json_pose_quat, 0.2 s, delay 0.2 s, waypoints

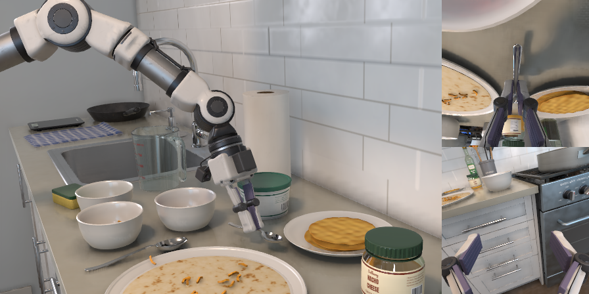R 571 -315 923, 85 52 -9, 50 -85 -16, 96. L 727 408 954, 37 -22 -90, 50 86 -1, 6. Camera 997 -434 1313, -35 91 -23, 94 35 -5
{"right": {"position": [0.571, -0.315, 0.923], "rotation": [0.235, -0.724, -0.143, -0.632], "gripper": 0.096}, "left": {"position": [0.727, 0.408, 0.954], "rotation": [0.214, 0.253, 0.941, -0.061], "gripper": 0.006}}

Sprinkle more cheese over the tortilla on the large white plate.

{"right": {"rotation": [0.235, -0.724, -0.143, -0.633]}, "left": {"position": [0.726, 0.408, 0.936], "rotation": [0.215, 0.254, 0.941, -0.060], "gripper": 0.007}}
